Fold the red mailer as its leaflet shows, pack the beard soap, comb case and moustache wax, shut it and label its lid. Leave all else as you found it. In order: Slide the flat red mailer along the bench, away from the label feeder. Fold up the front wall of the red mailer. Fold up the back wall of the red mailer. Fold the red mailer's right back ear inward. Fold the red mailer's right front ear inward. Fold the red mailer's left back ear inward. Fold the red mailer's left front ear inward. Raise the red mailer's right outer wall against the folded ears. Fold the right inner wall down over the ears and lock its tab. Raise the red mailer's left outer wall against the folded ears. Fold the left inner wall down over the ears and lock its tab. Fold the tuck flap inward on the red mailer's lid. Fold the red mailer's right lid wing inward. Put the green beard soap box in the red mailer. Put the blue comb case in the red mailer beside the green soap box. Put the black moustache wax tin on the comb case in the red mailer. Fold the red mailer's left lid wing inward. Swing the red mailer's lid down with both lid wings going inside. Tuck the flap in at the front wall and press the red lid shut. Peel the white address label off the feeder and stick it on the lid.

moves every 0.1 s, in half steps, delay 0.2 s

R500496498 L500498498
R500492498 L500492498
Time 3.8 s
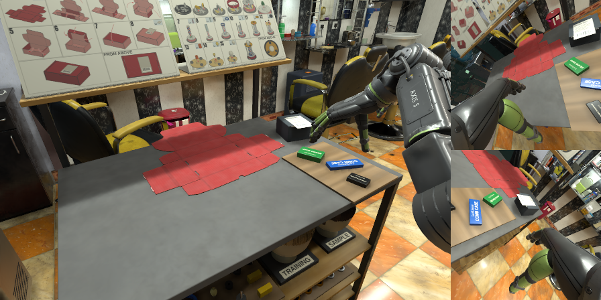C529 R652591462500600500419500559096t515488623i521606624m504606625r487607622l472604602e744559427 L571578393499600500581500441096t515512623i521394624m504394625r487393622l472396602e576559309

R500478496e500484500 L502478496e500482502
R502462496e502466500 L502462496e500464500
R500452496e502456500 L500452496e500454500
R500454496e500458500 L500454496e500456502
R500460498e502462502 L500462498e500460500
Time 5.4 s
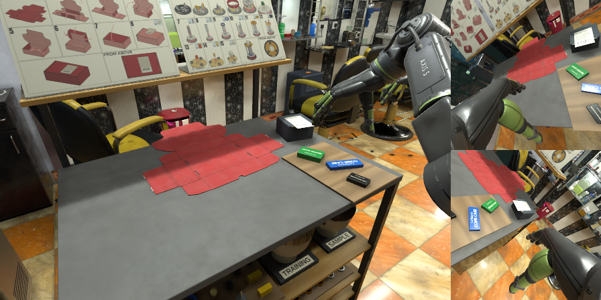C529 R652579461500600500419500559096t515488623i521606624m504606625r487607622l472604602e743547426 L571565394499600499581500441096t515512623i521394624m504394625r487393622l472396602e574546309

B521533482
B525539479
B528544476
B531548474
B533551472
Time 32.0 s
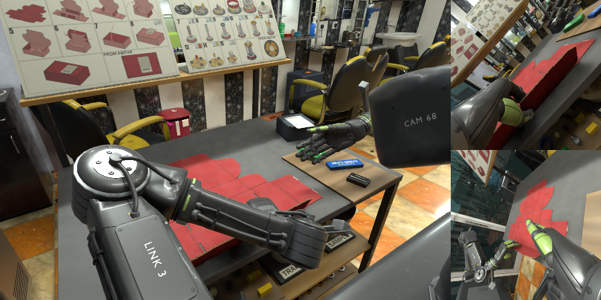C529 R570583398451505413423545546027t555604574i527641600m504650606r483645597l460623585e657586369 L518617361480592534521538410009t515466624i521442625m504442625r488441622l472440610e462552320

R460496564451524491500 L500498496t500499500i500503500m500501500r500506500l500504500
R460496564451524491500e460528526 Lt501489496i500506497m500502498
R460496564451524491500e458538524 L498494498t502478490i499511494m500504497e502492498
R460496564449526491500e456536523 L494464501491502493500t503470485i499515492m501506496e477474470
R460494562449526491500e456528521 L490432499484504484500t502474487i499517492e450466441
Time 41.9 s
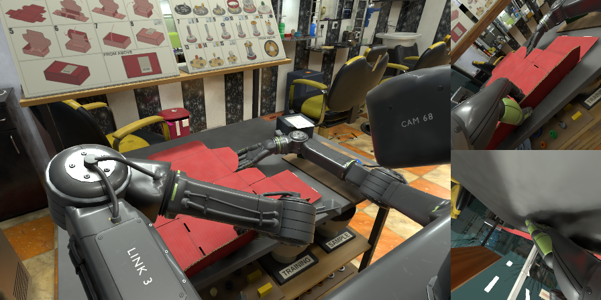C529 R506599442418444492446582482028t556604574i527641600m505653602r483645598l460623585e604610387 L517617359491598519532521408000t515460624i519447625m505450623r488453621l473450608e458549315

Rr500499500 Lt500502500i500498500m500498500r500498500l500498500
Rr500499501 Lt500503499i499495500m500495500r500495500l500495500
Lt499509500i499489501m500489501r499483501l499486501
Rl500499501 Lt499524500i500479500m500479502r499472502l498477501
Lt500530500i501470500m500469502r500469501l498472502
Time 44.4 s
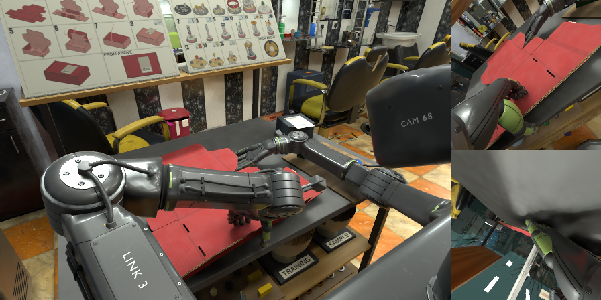C529 R506599442418444492446582482029t556604574i527641600m505653602r483645597l460624584e604610387 L516619362499600502543502410066t515494624i521413626m504413626r487412622l473410609e456552315

L499502506491494495500
Rl499499501 L498502504491494493500
L496502504491494493500i501499500
L496512502492496497500
L498530500496498498500i501498499
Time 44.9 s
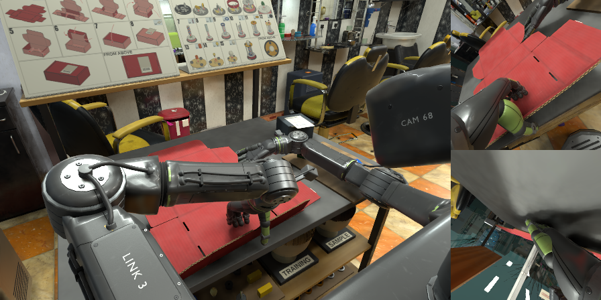C529 R506599442418444492446582482029t556604574i527642600m505653602r483645597l461623585e604610387 L516620364506600492548490413066t515494624i521414626m504413625r487412622l473410609e456553316

R485496491500490500500 L498536498
R462492480500476500500 L500530496i501495500
R447486469500468498500 L499526494m501496501
R448478459504472500500l497497503 Lt500498501i501493501
R463468456510476501500 Li501492501m501495502
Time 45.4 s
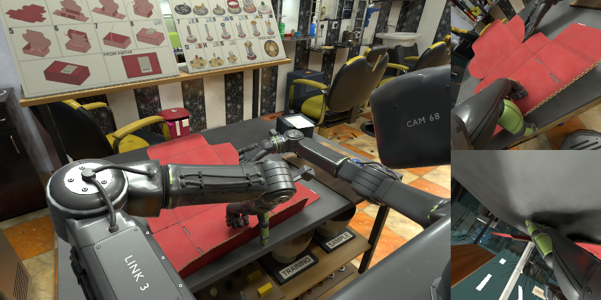C529 R503599439419445481449583477029t556604574i527642600m505653602r483645597l461625583e597607388 L515622365506600493550491414064t515495624i520417624m503416624r487412622l473410609e456555316

R483458455515476505500l497497503 Lm501494502
R495454450519474506500l498497504 Li501491501m501494502
R500454446523474508500 Lt501498500i502490500m501494502
R504458445525476509500l498497504e515488507 Li502489500m501494502
R508462443528480513500e535500504
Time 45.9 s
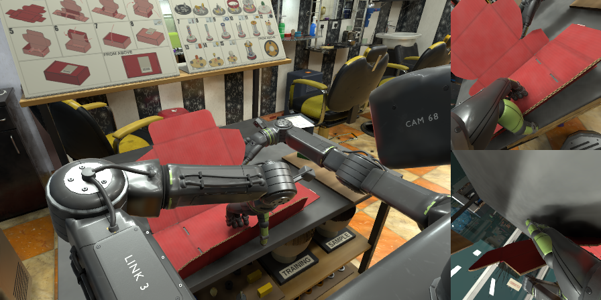C529 R499591427428449453454586479029t556604574i527642600m505653602r483645597l460623584e586599389 L515622365506600493550491414064t515494625i520416625m504414625r487412622l473410609e456555316

R516472442528484513500 Li502488500m500494502
R524482441528486513500
R528488441528486515500 Li502487499m500494502
R528494443526488515500
R528502445526488515500 Lt499501500i502487499m499494502
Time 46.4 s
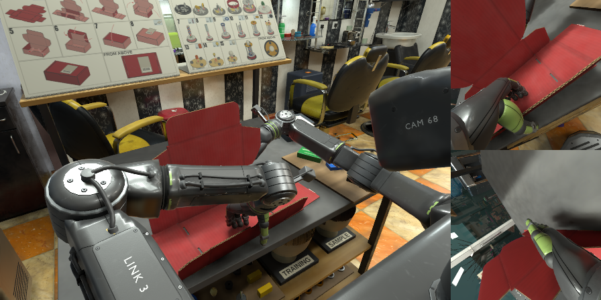C529 R505584410444458428445583494029t556604574i527642600m505653602r483645597l460622587e594599390 L515622365506600494550492414063t516493625i521415626m505413625r487412622l473410609e456555316

R531506447526486517500l498499501 Li502488499
R531512447526484517500 L498524498483500494500t499501499
R529518449528484517500l498499500 L494520503472500485500i501491499
R529524451528486517500l498500500 L492518505464500480500t500498500i500498500m500499501r500505500l500505500
R528530455526486517500e535518488 L491518507461500476500t501492500i499506500m501503500l500503500e488526499
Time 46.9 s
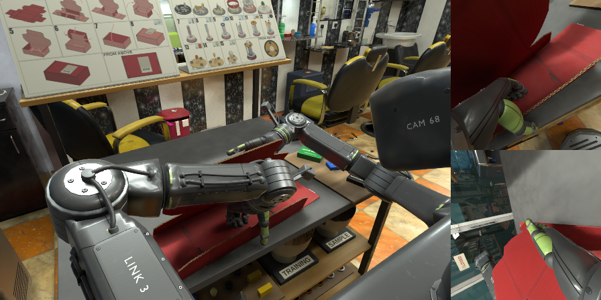C529 R515586395461472412432573507029t556604574i527642600m505653602r483645597l461622587e606606388 L515621365507599490550488414067t515494624i521410625m504413625r487412622l473410609e456555316

R517526468519488512500l497499499 L489518507459502476500t501493500r500505500l500504500
R505518485508492503500l494500499 L490518503459502476500m501503499r500503500l499502500
R489504509489502491500l492499499 Lt500497500i500505501m500504500r500504500l500505500
R468484540466512477500l490500498 L502526484496502500500t500499500r500504500l500505500
R454476563451520471500l490501497 L506532477511502513500r500504500
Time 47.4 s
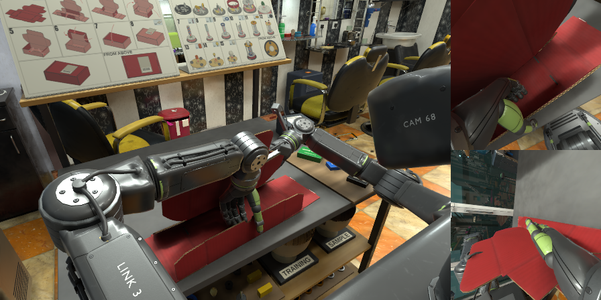C529 R521590387471486405422560515029t556604574i527642599m505653602r483645597l468622588e613609386 L514619368523592467545460420059t516488624i521412624m504415625r487417622l473415609e453559316

R449476576449522469500l491502495 L507534475516500516500i500503501m500502500l500502500
R452486579451522471500l493502494 L507534475518500516500r500502500
R454498583453522475500l495503494 L507536475518500516500l500501500
R456512585453524477500l496503494 L506524477511500513500r500502500l500501500
R458518585453524477500l499503494 L502504482501502506500
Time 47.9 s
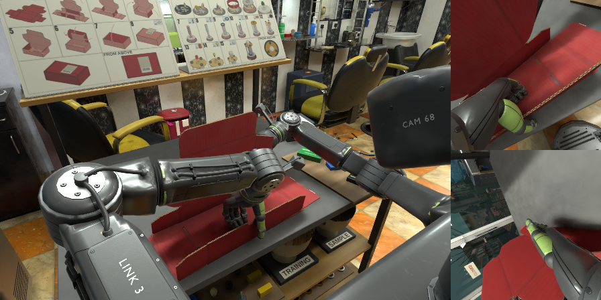C529 R508585406449460424441581497029t556604574i527642599m505653602r483645597l456621587e601603389 L515621367511599487549483415055t516487624i521414625m504419625r487422622l473421609e454556315

R468516564464518484500l501503494 L501494488i499506500e504490498
R483506528483510492500l505500502 L499492492t499506500i500501500m500493500r500492500l499497501
Ri500502497l503500502 Lr500488499l499489500
Rl503499504 Li500496500l500492500
Rl503499502 Lt500503500
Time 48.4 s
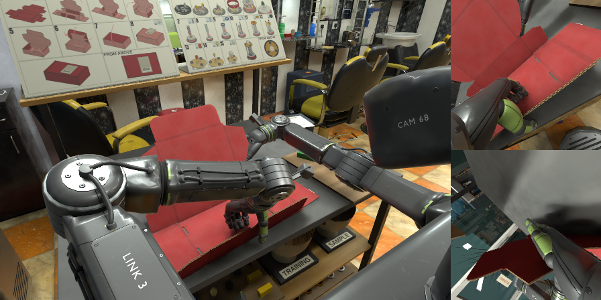C529 R499588423433450445452586480029t556604574i527642599m505653602r483645597l456624580e586597389 L515621364507599490549488414055t516488624i521417625m504419625r487423622l473421609e456553316

Ll500498499
Rl503499502
Rl501500501 L500498500
R502498498l501500501
Rl500499502 Ll500501501
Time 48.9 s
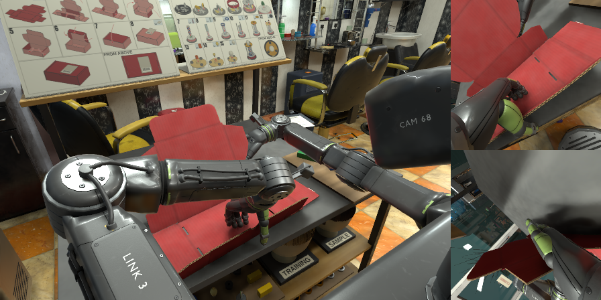C529 R499588423432450446452586481028t556604574i526641600m505653602r483645597l461623584e587597389 L515621364507599490549488414066t515494624i521413625m504413625r487412621l472411609e456553315

hold
Ll501500500
R506496499502502500500l500497503 L498496500t500498500i500505500m500505500r500506500l500504500
R538496522512512501500l499500500 L494486505504500504500l500503500
R575496545526522501500e579502506 L493476509509502505500i500505500m500505500
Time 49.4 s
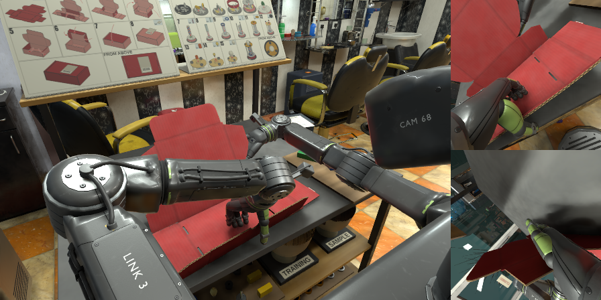C529 R499588423432450446452586481028t556604574i526641600m505653602r483645597l461623586e587597389 L515621365507599490549488414066t515494624i521413625m504413625r487412621l472411609e456553316

R591498545541520504500l498501498e585498503 L498480504513504509500i500505500m500505500r500505500l499498499
R586502533549512505500l499501499e568496499 L502490496515506511500i500505500m500505500r500505500l499497498
R570506515555500506500 L501496490515508511500i500505500m500505500r500505500l499497498
R554508496557488506500 L501498490515508511500i500505500m500505500r500505500l499492498
R545510485559482506500l500501499 L503500490515508512500i500505500m500505500r500505500
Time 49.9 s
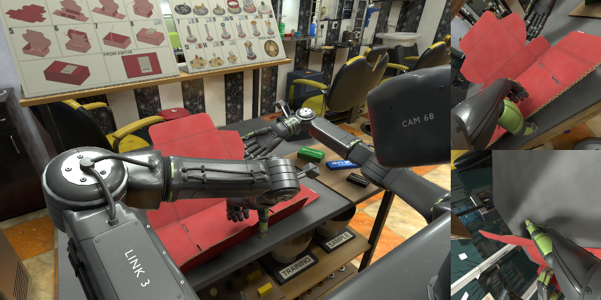C529 R519589433427465442448584516028t556604574i526641600m505653602r483645597l460623586e604597391 L514617366500600500546500411056t515492624i521421625m504421625r487421621l473417611e457550315

R545510483559482506500l500501498 L505500487515508512500i500505500m500505500r500505500
R544510481559480504500 L505500487515508511500i500505500m500505500r500504500
R542510482557480504500 L505500487515508511500i500505500m500505500r500504500
R538510482557478506500l500501499 L505502487515508511500i500505500m500505500r500504500
R537514484557476504500 L505502487515508511500i500505500m500505500r500504500
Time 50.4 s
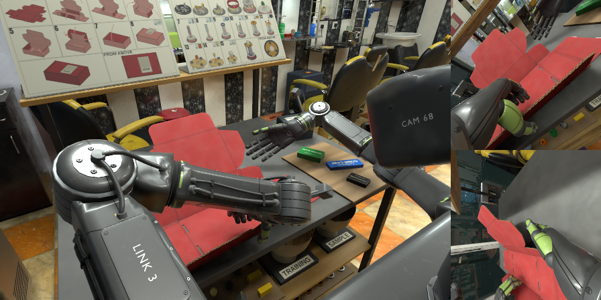C529 R532594430440500420437561548028t556604574i526641600m505653602r483645597l460622586e612597390 L515617364489598514538517409048t515492624i521429625m504429625r488428621l472410609e460548316

R529516489555474504500 L503500488515508512500i500505500m500505500r500504500
R523520494553470503500l500501498e500486502 L503500488515508511500i500505500m500505500r500504500
R516522498552466501500 L501500492511504505500i500505500m500505500r500504500
R512522501552464501500 L500498496504502502500i500505500m500505500r500504500
R508524501550462499500l500501499 Li500505500m500505500r500504500
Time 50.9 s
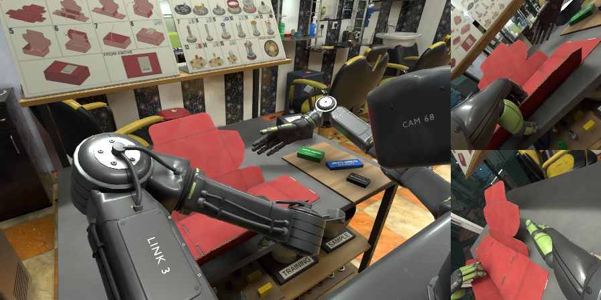C529 R542601428459540418422530554028t556604574i526641600m505653602r483645597l460623585e616595390 L516618362481594529529533410041t515492624i521436625m504436625r488434621l472410609e464547319

R508526503548462499500 Li500505500m500505500r500504500
R506528503548462499500 Li500506500m500505500r500504500
R507528505550462499500l500502498 Li500506500m500505500r500504500
R505524506548462501500 Li500506500m500505500r500504500
R502522504545464503500 Lt500495501i500503500m500501500r500506500
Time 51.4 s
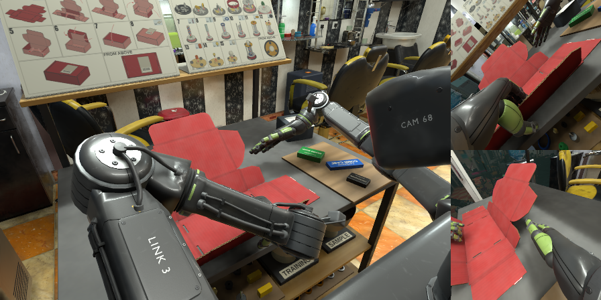C529 R545610430485575436406509532028t556604574i526641600m505653602r483645597l460623585e610592391 L516618362481594530529534410033t515492624i521444626m504444625r488440621l472410609e464547319

R500512502528476501500 Lt501482499i500507497m500503498r500507500
Lt500491500i500502499m500502500r500504500l500503500
Lt500491500r500503500l500504500
Lt499494500i500497501m500501501l500505500
Ll500505500
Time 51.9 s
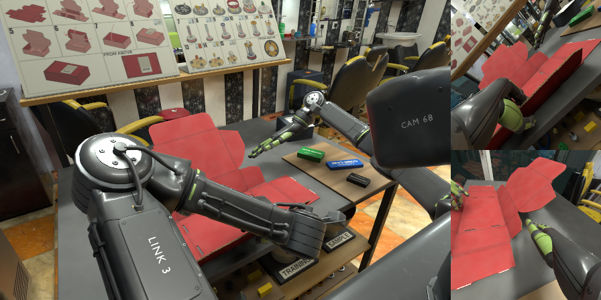C529 R546615432496590456401502513028t556604574i526641600m505653602r483645597l460624585e609591391 L516618362481594530529534410015t516480624i521451624m504449625r488448621l472412609e464547319

Lt500493500r500501500l500506500
Lt500494500l500505500
Lt500494500l500505500
L500498496t500494500l500505500
Lt500494500l500505500
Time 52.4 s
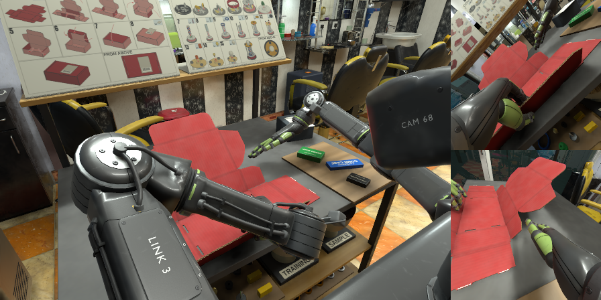C529 R546615432496590456401502513028t556604574i526641600m505653602r483645597l460624585e609591391 L516618362481594529529534410008t515472624i521449625m504449625r488449622l472420609e464547319

Lt500494498i500502499m500502499r500504500l500510500
Lt501484494i499508496m500505497l500521500
Lt503476490i499513494m501507496l501525500
Li499513494
Lt502477491i499515494m501505498
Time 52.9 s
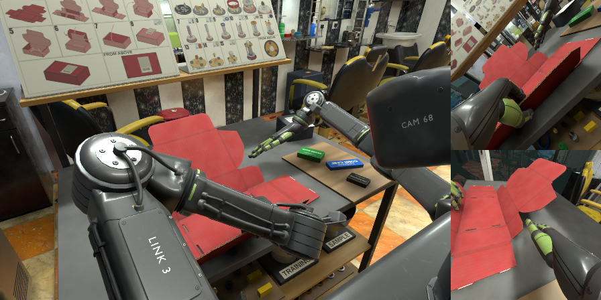C529 R546615432496590456401502513028t556604574i526641600m505653602r483645597l460624585e609591391 L516618362481594529529534410000t515464623i521449625m504452624r488452622l471438610e464547319

Lt502476489i498517493m500506497
Lt502475489i498518492m500508497
Lt502474488i498519491m500509496
hold
R500504500514488503500 L496498500494500497500e493496493
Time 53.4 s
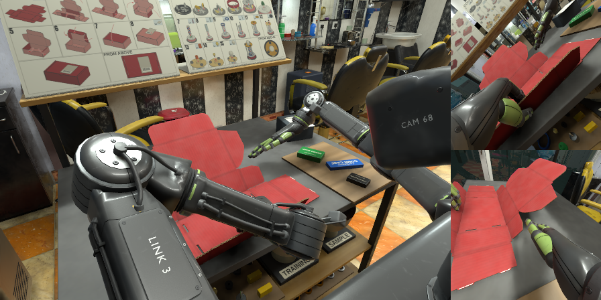C529 R546615432496590456401502513028t556604574i526641600m505653602r483645597l460624585e609591391 L516618362481594530529534411000t516463623i520449625m505452625r488453621l473451609e464547319

R501514506533472507500 L494496505485502491500e476494480
R501520510543462508500 L495492507481504488500
R499520512545458509500 L493492507480504486500
R499520514545458511500 L493494507480502486500
R499518514543460512500 L493494507479502488500
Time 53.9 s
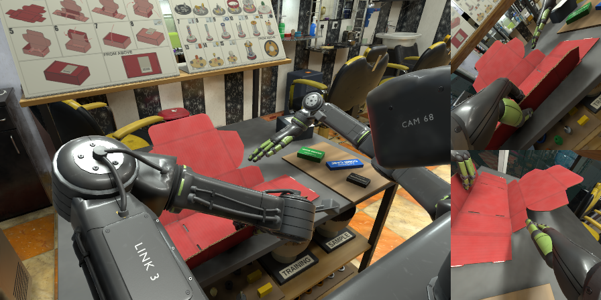C529 R546619435498598478400496491028t556604574i526641600m505653602r483645597l460624585e610592391 L516617363488597520529522407000t516463623i520450625m505453625r488453621l473451609e460546315

R501512508531470507500e508502499 L495492509479502488500
R500504502 L495492509481504488500
L493504507481500488500
L493518507479496490500
L496516504485496493500
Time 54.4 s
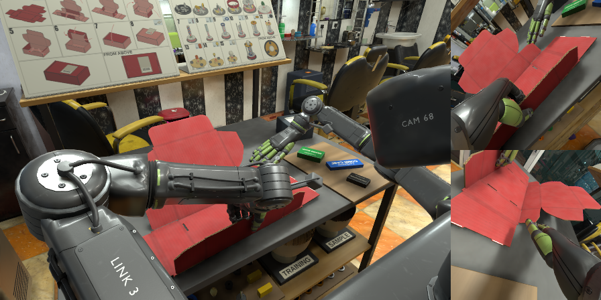C529 R546622439494600503406495465028t556604574i526641600m505653602r483645597l460624585e612594391 L514616365499600501528501404000t516463623i520450625m505453624r488453621l473451609e453549311

hold
L500506498
hold
R500498498502500500500
R497500494508492503500
R495502486515482507500
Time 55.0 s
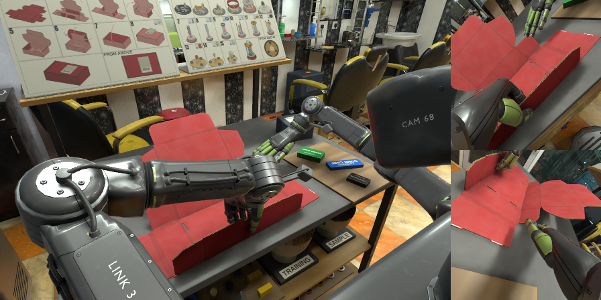C529 R546622439494600503406495465028t556604574i526641600m505653602r483645597l460624585e612594391 L514618366504600492531492405000t516464623i520450625m505453624r488453621l473451609e452551311

R497502472511476505500
R501500456500478500500i501502497
R508494441491490495500i501503496 Lt502474488i499517492m500508495
R513490426485502493500
R512488418483510494500i502504495
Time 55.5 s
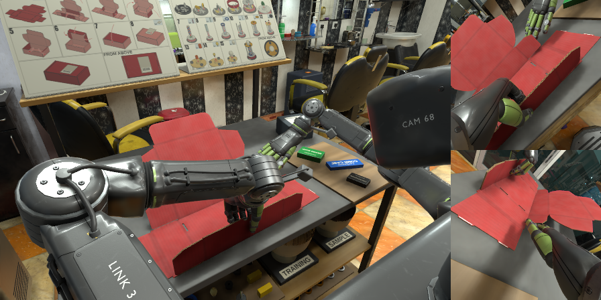C529 R546623435490599509412495453028t556604574i526641600m505653602r483645597l460624585e615596390 L514618366504600492530491405000t516464623i520450625m505454624r488453621l473451609e452551311

R504486417487512495500i502504494 Lt501473488i497516493m501507496
R492490420494514497500i503504494e545504483
R478492422496516498500i501503496m501500500e535502486
R462498427498520500500i500502497e517504492 Lm498508495
R447502437500524500500
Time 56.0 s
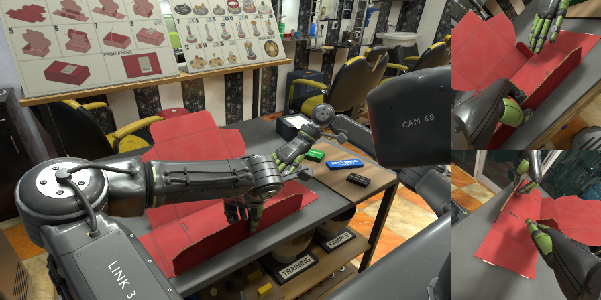C529 R548621415495600499409495458028t556604574i527642599m504653603r483645597l460624585e628599386 L513618366504600492531491405000t516465624i522451625m506454624r488453621l473451609e452551311

R445504451500530500500
R448506465500534500500
R456506478500534500500 Lm498509494
R460504484500534502500
R473502491500524502500
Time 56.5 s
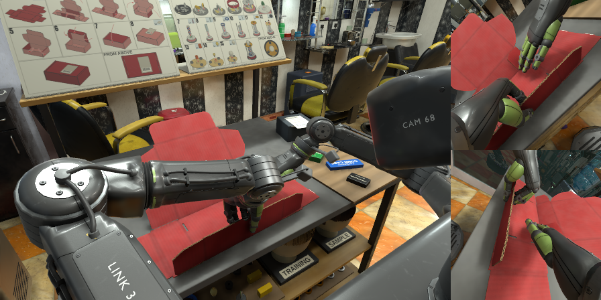C529 R537622398496600499402496481028t556604574i527641600m505652603r483645597l460624585e628601385 L513618366504600492531492405000t516465624i522451625m507454624r488453621l473451609e452551311

R490500497500510500500m500502499 Lm501506497
R516492502500492500500m500501499 Lm501505498
R541480508500474500500
R556472512500466500500m499497503 Lm501506496
R562468514500464500500m499501498
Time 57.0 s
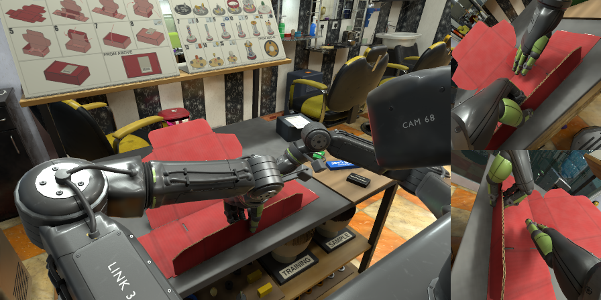C529 R531622396495600500400495498029t556604574i527641600m505654601r483645597l460624585e627601385 L513618366504600492531491405000t516465624i522451625m504454624r488453621l473451609e452551311

R570462513500464500500m500500499
R577454510500464500500m500504495
R584454493500468500500
R585462469498474500500
R583476445498482498500e572474460
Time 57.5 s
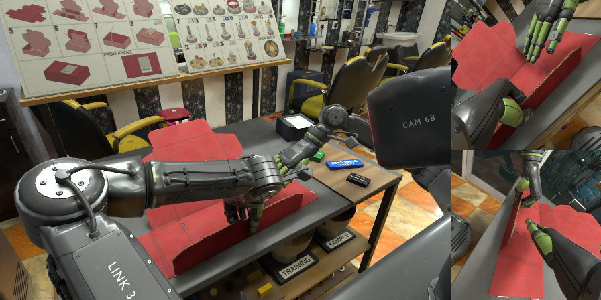C529 R547615399495600499405495469026t556604574i527641600m504649608r483645597l460624585e635597383 L513618366504600492531491405000t516465624i522451625m505454624r488453621l473451609e452551311

R577490430500488498500e581476447
R570504422500492498500e582476437
R564516423500494498500e583466427
R548546439498496498500
R524578463498498500500
